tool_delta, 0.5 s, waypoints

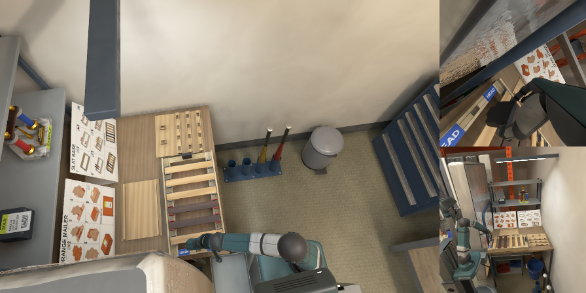R -167 1494 154, -4 97 24, -99 0 -14, 34, tips 15 12 124, 15 78 125, 6 44 63. Base. Camera 1640, -3 91 40, 100 3 0

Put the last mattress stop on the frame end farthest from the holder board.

R500500510500500500485t500509499i501490499m500500500 B486500500
